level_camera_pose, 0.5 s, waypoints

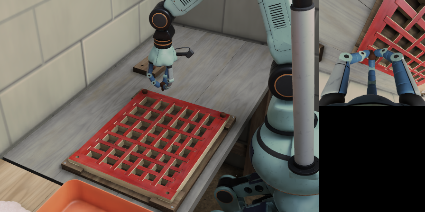R 10 782 1240, 0 100 1, -46 1 -89, 13, tips 0 -14 146, 13 7 146, -13 7 146. Base. Camera 889, 0 58 82, 100 0 0
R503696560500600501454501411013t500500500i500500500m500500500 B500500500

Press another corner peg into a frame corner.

R504695512500600500454500411001t500513493i483491489m518490489
